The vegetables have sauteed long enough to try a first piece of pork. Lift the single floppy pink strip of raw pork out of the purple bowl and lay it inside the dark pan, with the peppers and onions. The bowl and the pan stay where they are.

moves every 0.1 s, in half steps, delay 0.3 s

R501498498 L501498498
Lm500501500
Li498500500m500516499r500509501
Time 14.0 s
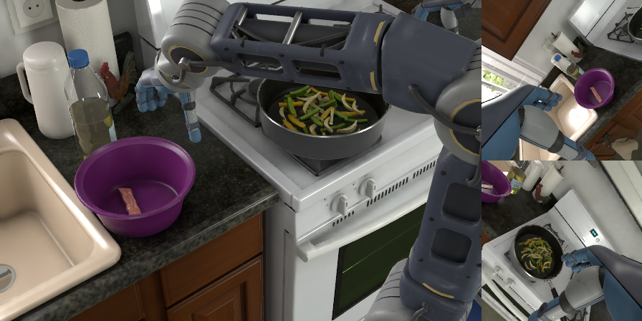C542 R581657507500600500441500580081t513490603i518589604m503590605r489590602e615597409 L474644440500600500560500420081t513510603i518411604m503411605r489410602e559596381

Li496500500m500537488r500536496
Li496500500m501547468r502554473
Li497500500m502536463r502545457
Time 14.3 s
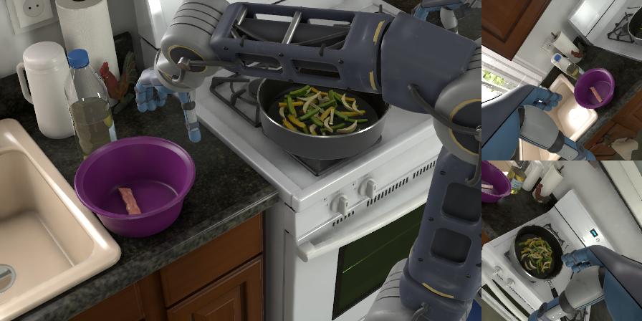C542 R581657507500600500441500580081t513490603i518589604m503590605r489590602e615597409 L474644440500600500560500420081t513510603i518411604m503411605r489410602e559596381

Lm501517472r502522461
hold
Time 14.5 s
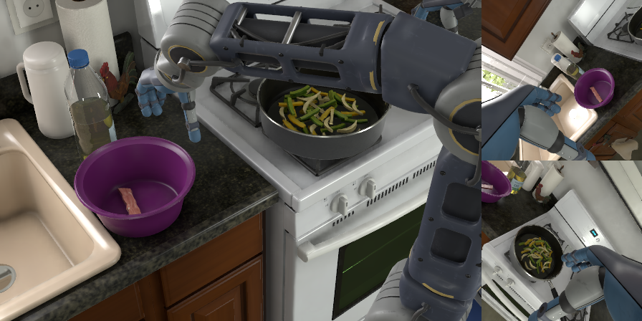C542 R581657507500600500441500580081t513490603i518589604m503590605r489590602e615597409 L474644440500600500560500420069t513510603i514411604m504447593r489445597e559596381

Lm500502494
Lt500499500i500501500m500500496r500499496
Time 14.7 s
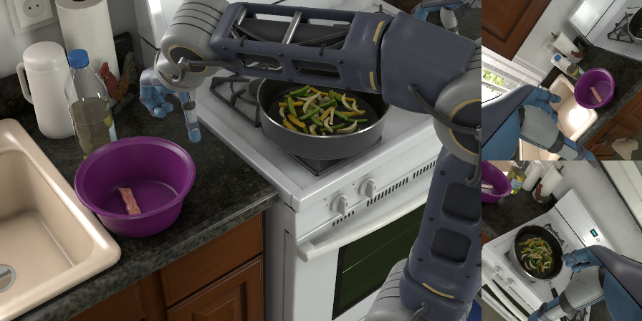C542 R581657507500600500441500580081t513490603i518589604m503590605r489590602e615597409 L474644440500600500560500420062t513510603i513411604m505461573r491466571e559596381

L498506506500496500500t500492501i499509500
L490518518500490500500t500488496i500513494
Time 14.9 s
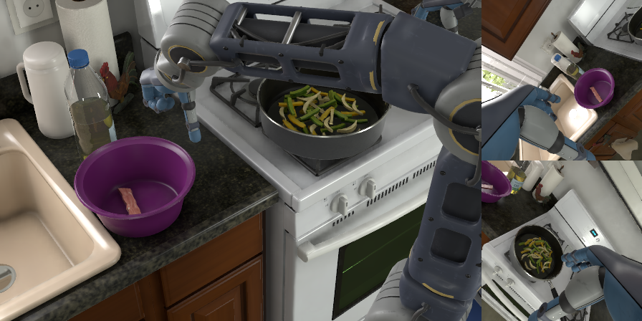C542 R581657507500600500441500580081t513490603i518589604m503590605r489590602e615597409 L474644440500600500560500420061t513510603i513411604m505463566r491467559e559596381

L481532532500484500500t500485490i500515488
L476542543500478500500t500487487i500511488
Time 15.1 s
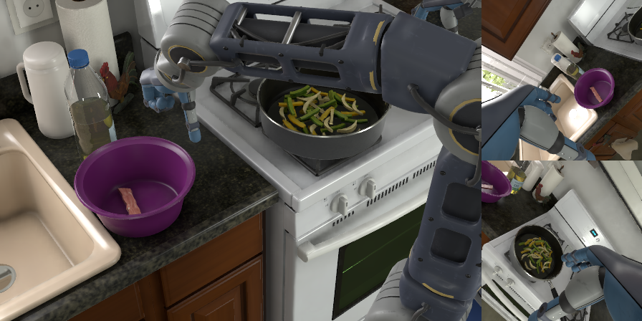C542 R581657507500600500441500580081t513490603i518589604m503590605r489590602e615597409 L474644440500600500560500420059t513510603i513412604m505464563r491466557e559596381

L471552551500472500500t500490490i500503494
L466560558502470501500t500496495i500503497
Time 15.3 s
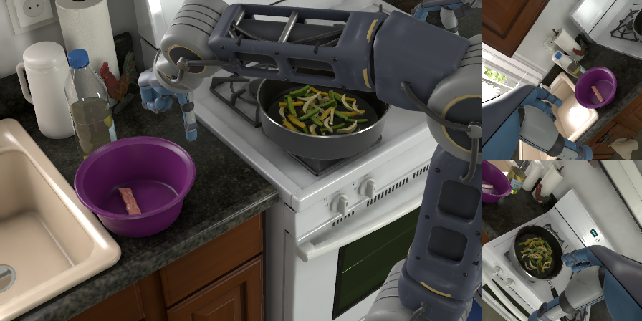C542 R581657507500600500441500580081t513490603i518589604m503590605r489590602e615597409 L472647443500600500564500423045t513501603i513423602m505463563r491466556e558595382

L462564563502468501500t500497498i500503499
L462564565499466502500t500495499i501508497m501500499r500500499
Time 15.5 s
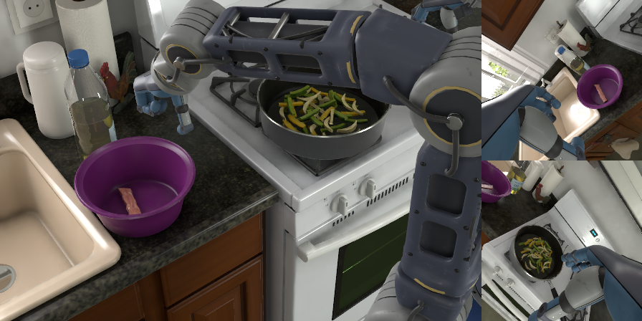C542 R581657507500600500441500580081t513490603i518589604m503590605r489590602e615597409 L469652448500600500570499429033t513492594i513430593m505463563r491466556e555595385

L462564565499466502500t500498499i500501499m501500500
L462564565502466501500t500500499i500499500
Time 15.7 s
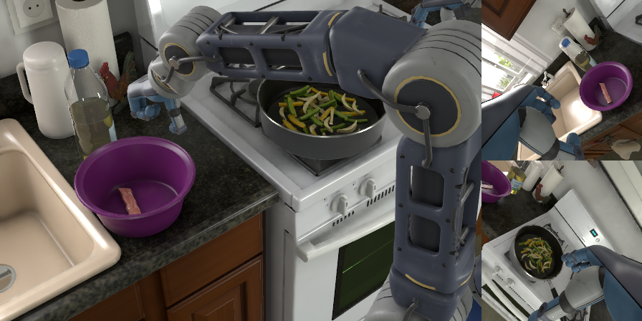C542 R581657507500600500441500580081t513490603i518589604m503590605r489590602e615597409 L465659455500600500578500438029t513489591i513431592m505463563r491466556e549596389

L462566563502466501500t500502500
L462568563502466501500
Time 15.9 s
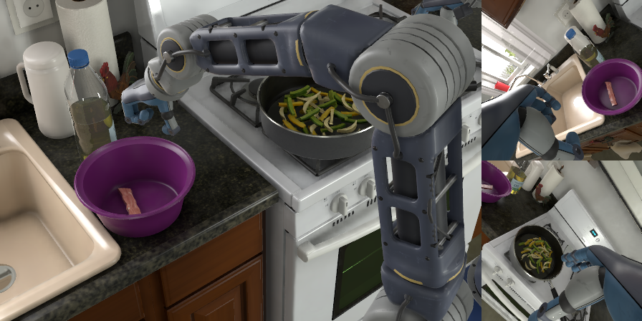C542 R581657507500600500441500580081t513490603i518589604m503590605r489590602e615597409 L461666463500600499585500448025t513487591i513435591m505463562r491466556e542597394

L463568562502466501500
L466570560500466500500
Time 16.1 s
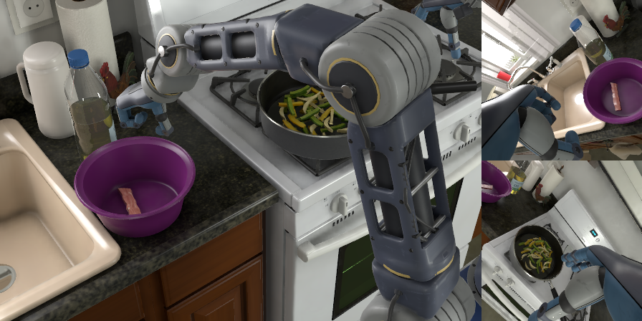C542 R581657507500600500441500580081t513490603i518589604m503590605r489590602e615597409 L456674470500600500591499459026t513487590i513434591m506463562r491466555e535599401

L467572556499466502500
L467574555499466502500
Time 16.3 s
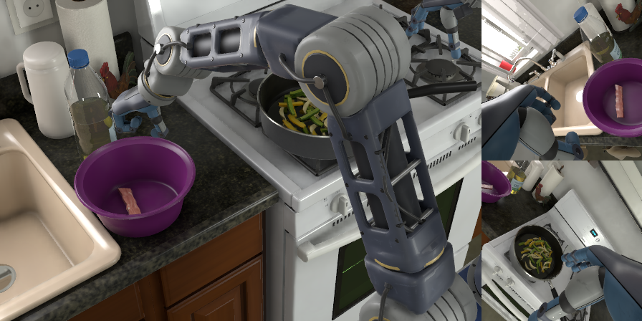C542 R581657507500600500441500580081t513490603i518589604m503590605r489590602e615597409 L452682477501600500596499471027t513488590i513433591m506463563r491466555e529603410

L468576553502466501500
L471580550502468501500
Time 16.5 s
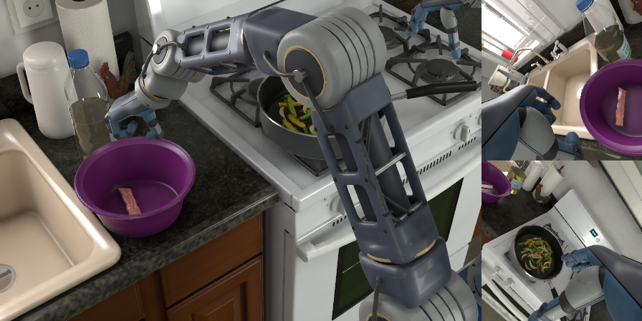C542 R581657507500600500441500580081t513490603i518589604m503590605r489590602e615597409 L448690484501600500599499483027t513488591i513433591m506463563r491466555e525608420

L476580541500470500500
L481576532500472500500
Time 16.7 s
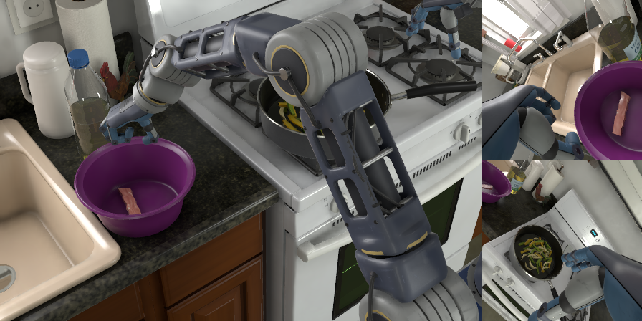C542 R581657507500600500441500580081t513490603i518589604m503590605r489590602e615597409 L444698490500600499600500496027t513488591i513433591m506463563r491466555e522615430

L487566521501476503500
L494556511501480503500
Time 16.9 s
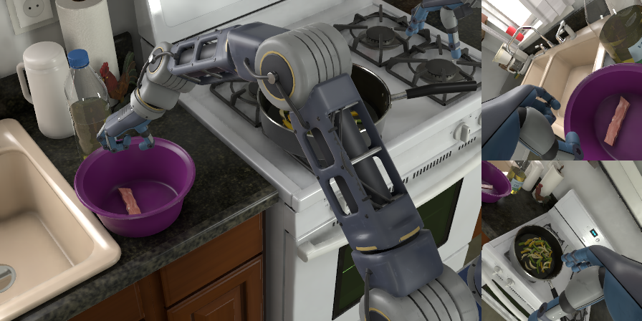C542 R581657507500600500441500580081t513490603i518589604m503590605r489590602e615597409 L441707496501600500600499508027t513488591i513433591m506463563r491466555e518623439

L499536504500488500500
hold
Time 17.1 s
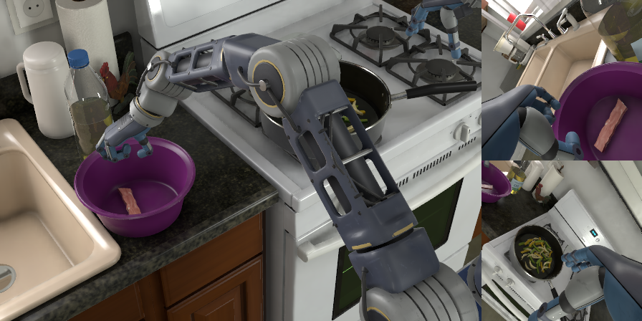C542 R581657507500600500441500580081t513490603i518589604m503590605r489590602e615597409 L439715499501600500598499518027t513488591i513433591m506463563r491466555e516631446

L501500498500498500500
hold
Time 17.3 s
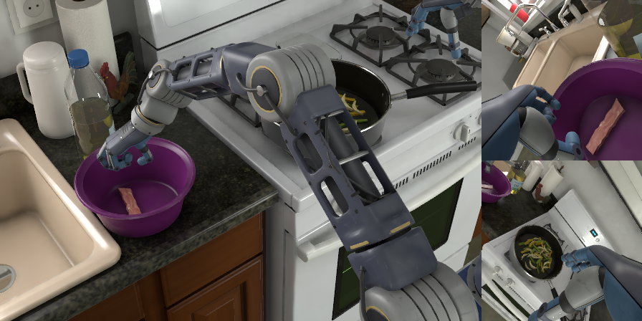C542 R581657507500600500441500580081t513490603i518589604m503590605r489590602e615597409 L439721500500600500597500525027t513488591i513433591m506463563r491466555e515637450

hold
L501508498
